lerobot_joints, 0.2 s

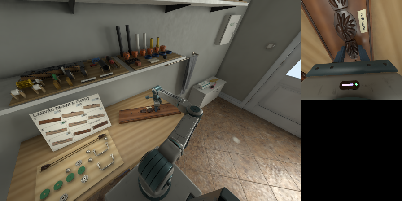R joints 88 92 87 89 -92 87 -50, 463 -408 38, 0 0 -100, 78 -63 0, 40. Torso joints 585. Base. Camera -14 94 764, 55 -50 -67, -67 -74 0
{"j1.pos": 87.7, "j2.pos": 92.2, "j3.pos": 87.4, "j4.pos": 88.7, "j5.pos": -92.0, "j6.pos": 87.3, "j7.pos": -50.1, "grip.pos": 36, "t1.pos": 585.2, "forward.pos": 0.0, "left.pos": 0.0, "turn_left.pos": 0.0}

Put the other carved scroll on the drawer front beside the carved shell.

{"j1.pos": 87.6, "j2.pos": 92.3, "j3.pos": 87.2, "j4.pos": 88.7, "j5.pos": -92.1, "j6.pos": 87.1, "j7.pos": -50.1, "grip.pos": 50, "t1.pos": 585.1, "forward.pos": 0.0, "left.pos": 0.0, "turn_left.pos": 0.0}
